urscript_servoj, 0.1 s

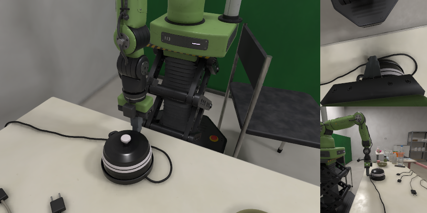R joints 5 72 7 105 6 3 -4, 389 -6 630, 0 0 -100, 0 100 0, 0. Torso joints 162. Camera 838 277 1116, -73 -33 -60, -42 91 2
servoj([0.0935, 1.2491, 0.1211, 1.8315, 0.1111, 0.0589, -0.0637])
rq_move(255)
set_torso([0.162])

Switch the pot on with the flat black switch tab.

servoj([0.0919, 1.2667, 0.1199, 1.8219, 0.1105, 0.0501, -0.0635])
rq_move(254)
